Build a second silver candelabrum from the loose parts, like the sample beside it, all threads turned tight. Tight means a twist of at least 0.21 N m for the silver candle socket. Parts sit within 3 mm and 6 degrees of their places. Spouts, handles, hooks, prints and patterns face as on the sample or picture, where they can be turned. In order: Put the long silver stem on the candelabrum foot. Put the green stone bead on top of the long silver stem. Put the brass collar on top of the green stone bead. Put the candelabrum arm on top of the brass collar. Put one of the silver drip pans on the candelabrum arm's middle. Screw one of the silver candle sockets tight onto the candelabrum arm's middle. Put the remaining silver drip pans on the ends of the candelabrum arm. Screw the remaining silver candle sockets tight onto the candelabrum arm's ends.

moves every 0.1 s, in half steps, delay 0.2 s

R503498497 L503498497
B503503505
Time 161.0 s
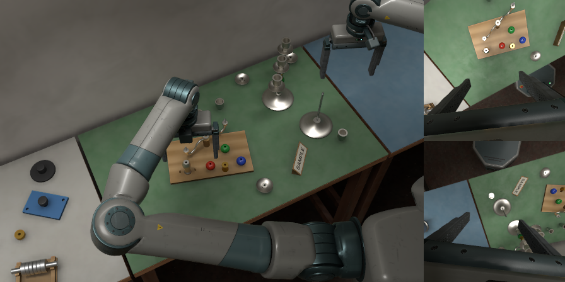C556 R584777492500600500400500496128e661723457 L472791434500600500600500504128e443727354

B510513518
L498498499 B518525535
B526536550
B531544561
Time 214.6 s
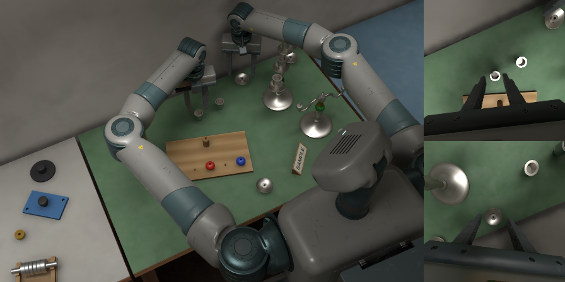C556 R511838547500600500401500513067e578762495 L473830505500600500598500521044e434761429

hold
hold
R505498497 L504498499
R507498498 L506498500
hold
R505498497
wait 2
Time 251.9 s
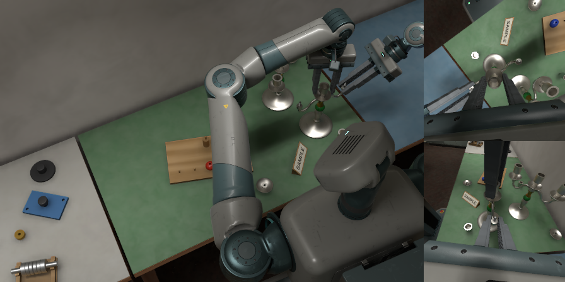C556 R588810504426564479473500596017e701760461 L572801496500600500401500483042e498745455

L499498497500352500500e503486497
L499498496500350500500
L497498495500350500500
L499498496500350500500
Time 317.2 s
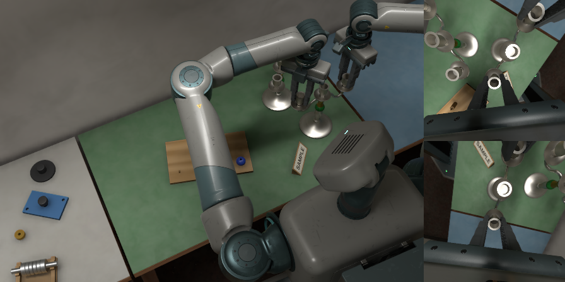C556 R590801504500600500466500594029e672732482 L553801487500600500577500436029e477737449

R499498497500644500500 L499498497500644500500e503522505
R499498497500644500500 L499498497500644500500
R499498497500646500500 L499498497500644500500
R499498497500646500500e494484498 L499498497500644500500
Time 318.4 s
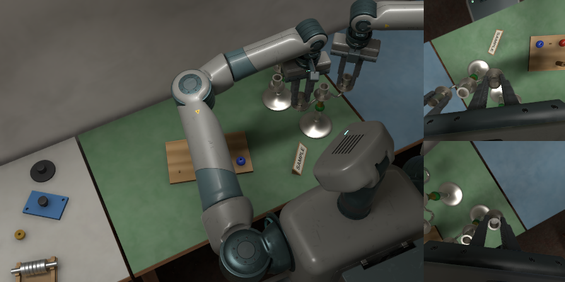C556 R590801504500600500588500453029e670723479 L553801487500600500400500496029e477746451

hold
hold
hold
hold
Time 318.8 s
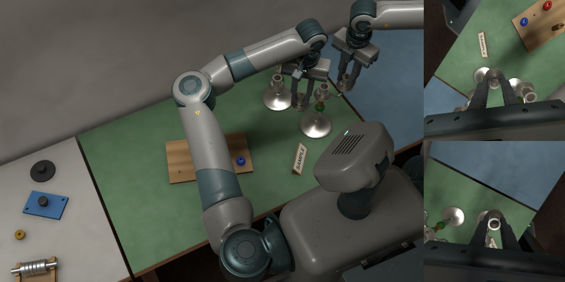C556 R590801504500600500568500426029e670721478 L553801487500600500405500530029e477747452

hold
R499498497500500500513 L499498497500500500513
hold
hold
hold
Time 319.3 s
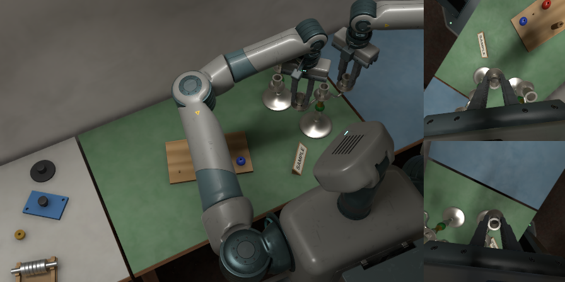C556 R590801504500600500567500426042e670721478 L553801487500600500405500530029e477747452

hold
hold
R499496496500476500500 L499498496500474500500
R499496496500432500500 L499498496500432500500
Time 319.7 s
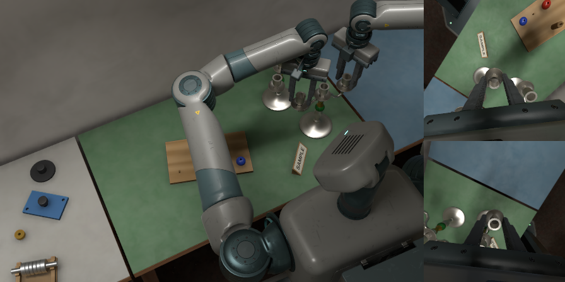C556 R590801504500600500567500426042e670721478 L553801488500600500405500530042e477747452

R499498496500390500500 L499498496500392500500e501488498
R499498497500366500500e501520509 L499498497502366501500
R499498497502356501500 L499498497502356501500
R499498497502354501500 L499498497500354500500
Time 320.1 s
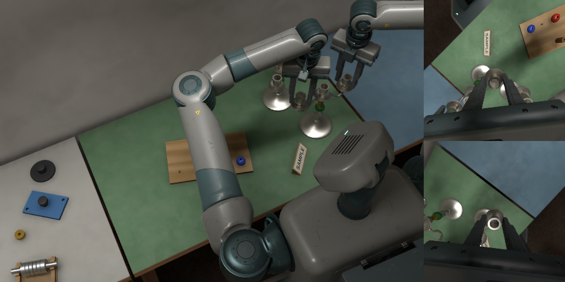C556 R590801504500600500590500456042e671724479 L553801487500600500400500493042e477746451

R499498497500352500500e501522509 L499498496500354500500
R499498497500354500500 L499498497500352500500
R499498497500352500500 L499498497500352500500e501480496
R499498497500352500500e500518506 L499498497500352500500
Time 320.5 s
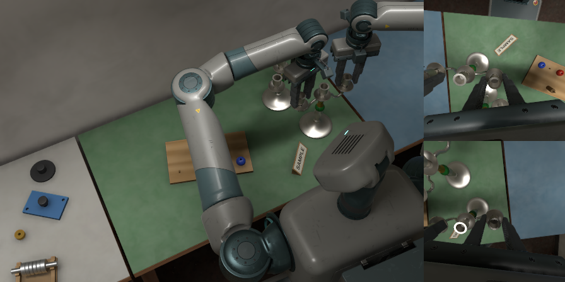C556 R590801504500600500594500535042e671727480 L553801487500600500436500423042e477743451

R499498496500352500500 L499498496500352500500
R499496497500352500500 L497498497500352500500
R499498497500354500500e500516506 L499498497500352500500
R499498497500354500500 L499498497500352500500
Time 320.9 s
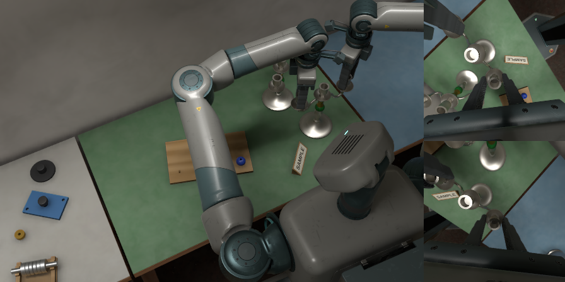C556 R590801504500600500538500592042e672730481 L553801487500600500513500401042e477739450

R499498497500352500500 L499498497500354500500e504474495
R499498496500352500500 L499496496502354501500
R499498496500352500500e500518506 L499498496502352501500
R499498497500352500500 L499498496500352500500
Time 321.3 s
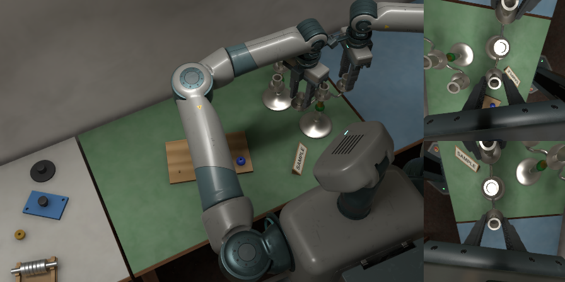C556 R590801504500600500459500591042e672733482 L553801488500600500581500442042e477735449

R499498497500352500500 L499498497501352498500
R499498497500352500500e498514506 L499498497501352498500e504472493
R499498497500378500500 L499498497500376500500
R499496497500420500500 L499498497500420500500
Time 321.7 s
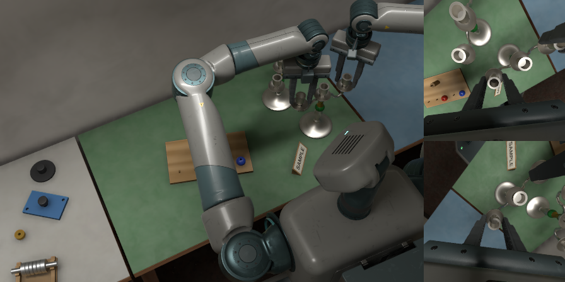C556 R590801504500600500405500532042e672736483 L553801487500600500598500520042e478731448

hold
hold
hold
hold
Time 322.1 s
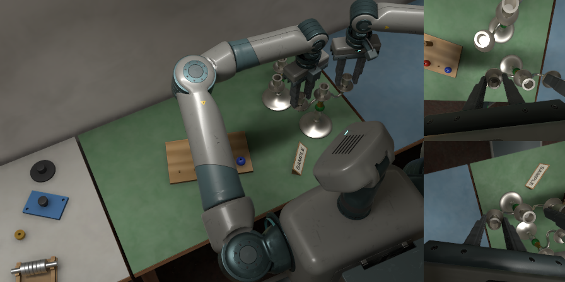C556 R590801504500600500401500488042e672736483 L553801487500600500580500560042e478728448

R499498496502500501460 L499498496500500500460
R499498496502500501460 L499498496500500500460
R499498497500500500466 L499498496500500500466
hold
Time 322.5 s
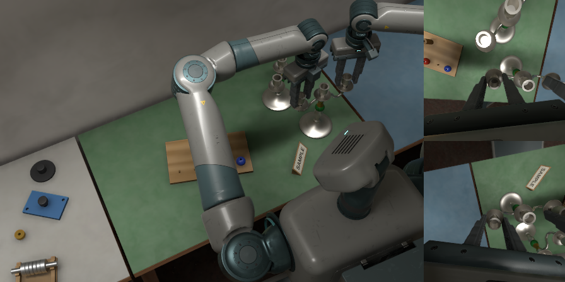C556 R590801504500600500401500487030e672736483 L553801487500600500579500561030e478728448

R499498497500524500500 L499498496500524500500
R499498497500568500500 L499498496500568500500
R499498497500608500500e498490499 L499498496500608500500e498524506
R499498497500630500500 L499498496500632500500
